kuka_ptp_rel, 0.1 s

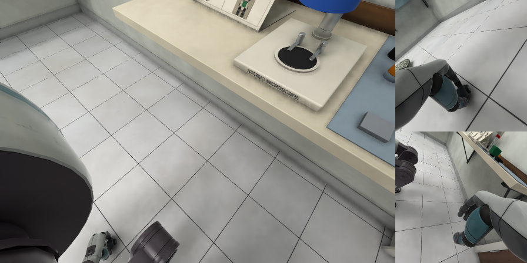R joints 99 126 -82 132 134 -40 -75, 390 -499 584, 0 0 -100, 59 81 0, 48, tips 21 24 153, 34 92 155, 9 92 154. L joints -16 20 -19 95 118 53 -39, -16 331 22, 0 0 -100, -41 -91 0, 14, tips 22 -35 153, 23 -84 156, 9 -54 93. Torso joints 85. Base. Head 43 58. Camera 299 47 990, 38 36 -85, 69 -73 0

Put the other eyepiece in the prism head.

R: GRIP(48.8)
L: GRIP(0.0)
L: SET_thumb({thumb_x 0.5, thumb_y -5.8, thumb_z -1.8})
L: SET_index({index_x 0.7, index_y 4.2, index_z -1.8})
L: SET_middle({middle_x -0.2, middle_y 0.1, middle_z -2.0})
